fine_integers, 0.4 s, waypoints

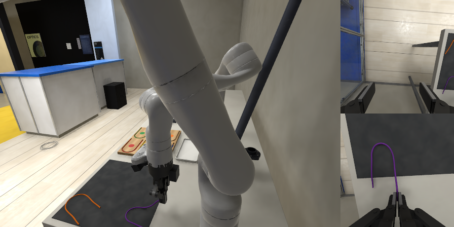R 228 248 74, -1 1 -100, -13 -99 -1, 3. L 446 606 228, 0 0 -100, 0 -100 0, 85. Camera 97 656 524, 21 -91 -36, -98 -21 -4
22803,24802,7443,-31295,1991,136,256,44577,60612,22777,-31416,-10,-4,8540

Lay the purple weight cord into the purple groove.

23106,24749,22666,-30979,1993,3728,69,44560,60628,22773,-31414,-10,-4,8540
